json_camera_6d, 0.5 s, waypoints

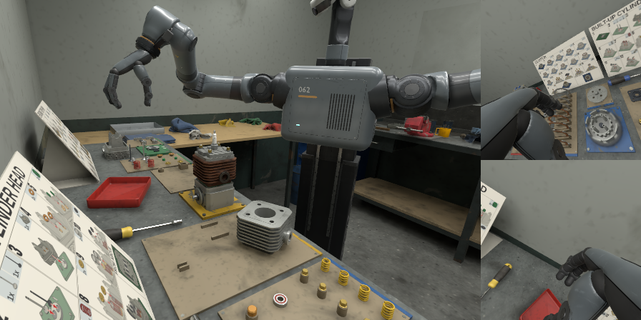R -289 -155 703, 4 96 29, -91 16 -39, 56, tips 17 9 124, 27 81 125, 6 83 125, -16 82 121. L 381 -19 288, -3 96 29, 49 -24 84, 96, tips 17 13 122, 29 -106 123, 6 -107 125, -18 -107 121. Base. Camera 379, 4 -95 -29
{"right": {"position": [-0.289, -0.155, 0.703], "rotation": [0.416, 0.243, -0.876, -0.908, 0.158, -0.388], "gripper": 0.056, "thumb": [0.017, 0.009, 0.124], "index": [0.027, 0.081, 0.125], "middle": [0.006, 0.083, 0.125], "ring": [-0.016, 0.082, 0.121]}, "left": {"position": [0.381, -0.019, 0.288], "rotation": [-0.873, -0.170, 0.457, 0.487, -0.243, 0.839], "gripper": 0.096, "thumb": [0.017, 0.013, 0.122], "index": [0.029, -0.106, 0.123], "middle": [0.006, -0.107, 0.125], "ring": [-0.018, -0.107, 0.121]}, "base": [0.000, 0.000, 0.000]}

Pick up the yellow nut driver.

{"right": {"position": [-0.296, -0.106, 0.669], "rotation": [-0.015, 0.233, -0.972, -0.997, 0.072, 0.033], "gripper": 0.032, "thumb": [0.018, 0.031, 0.121], "index": [0.026, 0.069, 0.124], "middle": [0.006, 0.076, 0.124], "ring": [-0.016, 0.078, 0.121]}, "left": {"position": [0.382, -0.020, 0.288], "rotation": [-0.873, -0.170, 0.457, 0.487, -0.243, 0.839], "gripper": 0.096, "thumb": [0.017, 0.013, 0.122], "index": [0.029, -0.106, 0.123], "middle": [0.006, -0.107, 0.125], "ring": [-0.018, -0.107, 0.121]}, "base": [0.000, 0.000, 0.000]}
